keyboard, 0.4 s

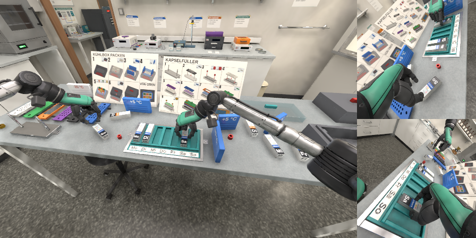R 26 429 381, 0 100 2, -99 0 14, 16, tips 15 26 124, 15 69 126, 7 44 65, -10 42 58, -22 41 52. L -382 371 426, 1 100 -1, -80 0 -60, 17, tips 15 -24 124, 15 -69 125, 7 -43 74, -10 -40 66, -22 -39 59. Base. Head 3 36. Camera 1342, 0 66 75, 100 0 0

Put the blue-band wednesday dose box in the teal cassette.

R> d2 r33 middle -1 0 5 ring 0 0 5 little 1 -1 4
